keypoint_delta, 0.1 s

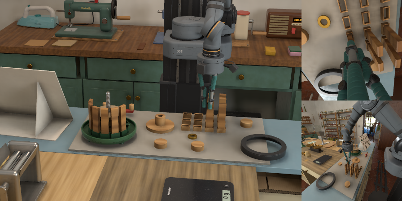R 225 772 1757, 0 100 0, -39 0 92, 14. Camera 894, 0 40 92, 100 -1 0

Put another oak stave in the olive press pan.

R499487500498501505503501494
